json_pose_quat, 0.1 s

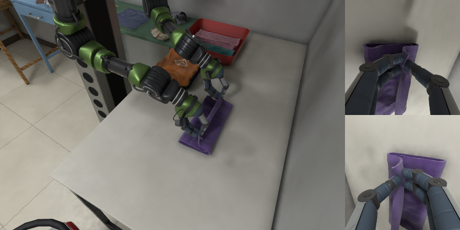R 506 -246 73, 40 -1 -92, -91 -12 -40, 0, tips 0 -8 147, 12 7 146, -12 7 147. L 515 -29 74, 41 -1 -91, 91 -4 41, 0, tips 0 11 147, 12 -6 147, -12 -7 147. Base. Camera 607 -671 659, -28 59 -76, 90 43 0
{"right": {"position": [0.506, -0.246, 0.073], "rotation": [0.133, -0.731, 0.651, -0.157], "gripper": 0.000, "thumb": [0.000, -0.008, 0.147], "index": [0.012, 0.007, 0.146], "middle": [-0.012, 0.007, 0.147]}, "left": {"position": [0.515, -0.029, 0.074], "rotation": [0.149, 0.705, 0.678, 0.147], "gripper": 0.000, "thumb": [0.000, 0.011, 0.147], "index": [0.012, -0.006, 0.147], "middle": [-0.012, -0.007, 0.147]}, "base": [0.000, 0.000, 0.000]}

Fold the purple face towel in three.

{"right": {"position": [0.484, -0.245, 0.058], "rotation": [0.152, -0.728, 0.641, -0.188], "thumb": [0.000, 0.005, 0.141], "index": [0.012, -0.003, 0.143], "middle": [-0.012, -0.002, 0.143]}, "left": {"position": [0.493, -0.028, 0.059], "rotation": [0.174, 0.699, 0.673, 0.170], "thumb": [0.000, -0.004, 0.140], "index": [0.012, 0.004, 0.142], "middle": [-0.012, 0.003, 0.143]}}
